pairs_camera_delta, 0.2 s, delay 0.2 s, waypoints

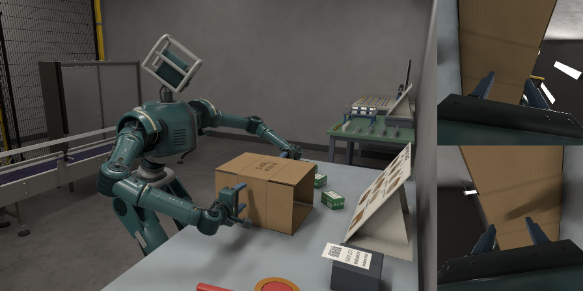R 80 168 1095, 51 -22 83, 0 97 26, 64. L 264 89 1401, -50 23 -84, -1 -97 -26, 64. Base. Camera 577, 0 -97 -26

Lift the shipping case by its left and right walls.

R: position x=+13 y=-5 z=+22 rotation rx=-0.5 ry=-0.5 rz=+0.3 | L: position x=-13 y=+9 z=-29 rotation rx=-0.1 ry=+0.0 rz=-0.4 | base forward=+0 left=+0 turn_left=+0.0
